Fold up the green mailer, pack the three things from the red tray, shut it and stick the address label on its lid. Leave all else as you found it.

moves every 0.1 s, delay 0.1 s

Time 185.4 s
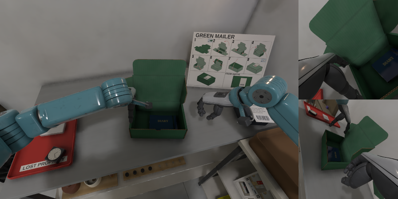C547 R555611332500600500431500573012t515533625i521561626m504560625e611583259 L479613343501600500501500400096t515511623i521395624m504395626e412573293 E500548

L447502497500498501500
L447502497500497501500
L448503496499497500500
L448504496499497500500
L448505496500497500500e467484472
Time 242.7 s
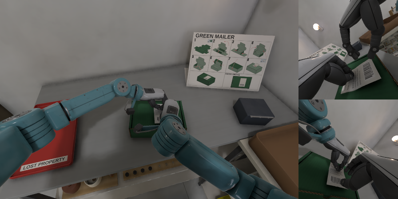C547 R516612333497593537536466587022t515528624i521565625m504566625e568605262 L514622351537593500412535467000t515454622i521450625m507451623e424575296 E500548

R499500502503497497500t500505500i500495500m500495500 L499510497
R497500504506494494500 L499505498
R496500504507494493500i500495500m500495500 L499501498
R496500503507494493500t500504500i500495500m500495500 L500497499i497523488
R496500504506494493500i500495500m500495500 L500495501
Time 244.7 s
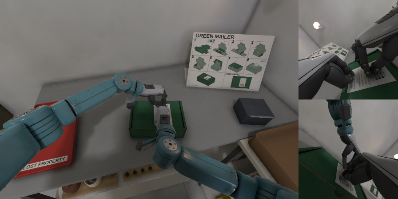C547 R513623339506582556510443582000t514547622i522551626m503549625e574604262 L514622356536593498412534467000t514459622i523449626m504453623e429574298 E500548

R500504488 L498507504t501488496i498509496m500500501
R500502488t502501501i498493498 L499504504t503476489i497518491m500505498
R501490491t502502500i498495498m500499499 L498491503t504470484i497521488m501507496
R501478496t502504500m500498499 L498479502t505472485e490487506
R500480499t502506498i498493497 L500481500t506474486i499521489m502508496
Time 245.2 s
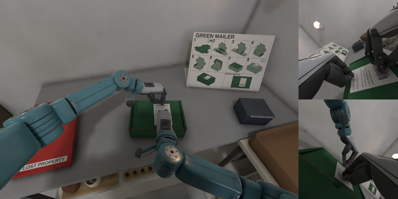C547 R513620333506583556510444582000t514544623i522550626m504549625e575604259 L513619357535593498411533467000t512453620i520451625m502452623e430573298 E500548

Rt502507498 L500492499
Lt507475486
Rt502504498i500493497 Lt507475486
R500500500t501498500i500497499m501500500 Lt505481491i499516492m502506497
Rm500501500 Lt504488494i500511495m502504498
R500499499t501498500i500498499 Lt503496498i501506498m502501500
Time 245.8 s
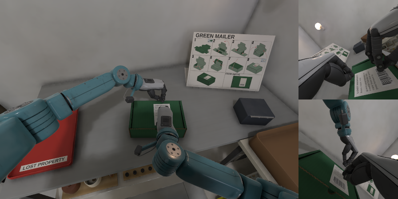C547 R513616333506583556510444582000t514544623i522552626m504550625e575604260 L513615357535593498411533467000t512453621i521451625m502452624e428570299 E500548

Rm499500500 Lt501503500i501500500m501499501
R500500499 Lt500506501i498498501m500498501
hold
hold
Rm501500500
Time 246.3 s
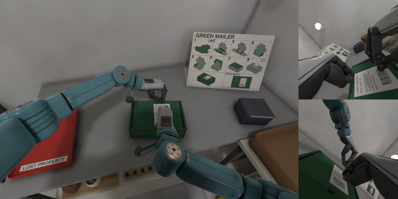C547 R513616333506583556510444582000t514543622i522551625m503550625e575604260 L513615357535593498411533467000t514457621i523449626m503450625e428570299 E500548

R505493501t500496501i500502501m500503501 L495493499500499501500t500504501i500497501m500497501
R514481502501499500500t500482502i501515503m499515502 L484481496500497502500t500517503i502483504m499488502
R526477503502498500500t500468502i500530502m499530501 L472477492501495503500t500530502i501470502m500470501
R536483505502498499500t500468500i500530500m501531499 L462484489501493504500t500531501i500470500m501468500
R542489506503497499500i499519498 L457491487500492505500i499480498m501478498
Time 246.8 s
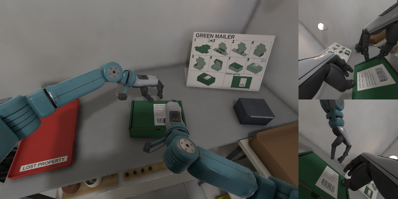C547 R521609334505582557508443581035t514521625i523572628m503571627e581602261 L505608354532595501412530462035t514479624i524429629m503429627e418567299 E500548

R544492506503497500500t501491499i499510498 L455493487500492505500t501509499i498489497
R544493506503497500500 L455494487501492505500t501503500e459485482
R543493506503497500500m500501500 L456494487501491505500i499498499e462484480
R543493506503497500500i500500499 L456494488500491505500
R544493506503497500500i499499499 L455494488500492505500t501499501i499501500m501500500
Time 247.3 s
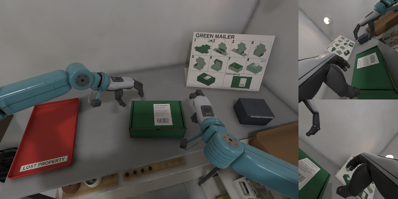C547 R544604337502578562503438578064t515507624i522587626m504586625e605591254 L480605348523597508417523449065t514493624i522413626m503414625e394559290 E500548

R534495505503498500500t500501501 L455494488500492505500
R516497502 L455494487500492505500
L465495490500493504500
L484498496
L497500500
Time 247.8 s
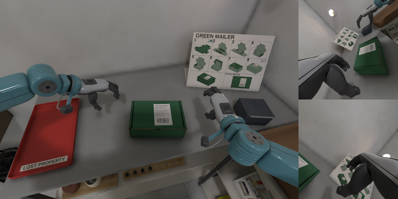C547 R556602338501576564501436576063t515508625i521586625m504586625e617580249 L458602343514598511424518437063t515492625i521414626m504414625e379554276 E500548

hold
hold
hold
hold
hold
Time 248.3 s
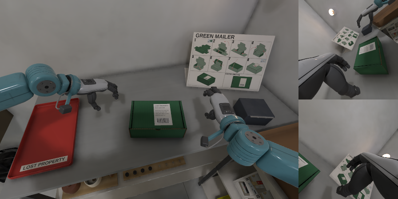C547 R555602338501576564501436576063t515508625i521586625m504586625e617580249 L458602343513599511424517438063t515492625i521414626m504414625e379554276 E500548

hold
hold
hold
hold
hold
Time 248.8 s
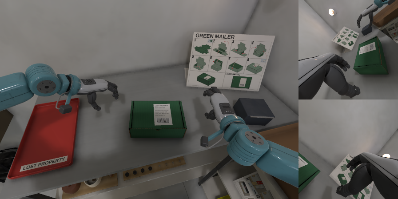C547 R555602338501576564501436576063t515508625i521586625m504586625e617580249 L458602343513599511424517438063t515492625i521414626m504414625e379554276 E500548

done
